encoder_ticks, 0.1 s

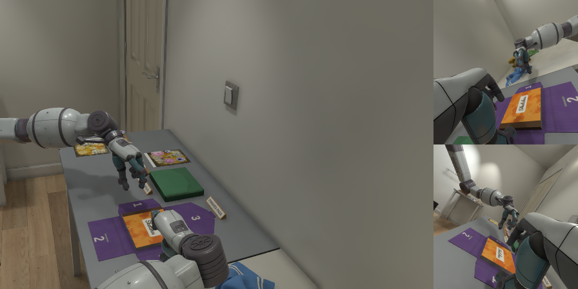R joints 58 32 -23 78 110 -81 -76, 730 -157 80, 0 58 -82, 0 82 58, 39, tips 22 17 145, 22 100 146, 8 54 93. L joints 58 42 -35 97 95 -52 -43, 736 117 93, 12 -43 -89, -40 80 -44, 39, tips 22 -17 145, 22 -99 146, 8 -54 93. Torso joints 464. Base. Camera 462 -886 713, 45 80 -40, 89 -45 9
2708,2416,1784,2941,3295,1123,1183,39,22,17,145,22,100,146,8,54,93,2705,2524,1647,3149,3124,1459,1556,39,22,-17,145,22,-99,146,8,-54,93,464,0,0,2048

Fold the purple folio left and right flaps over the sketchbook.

2703,2411,1782,2940,3291,1127,1178,40,23,17,145,22,100,146,8,54,92,2708,2507,1678,3087,3242,1368,1391,39,22,-17,145,21,-99,147,8,-54,92,464,0,0,2048
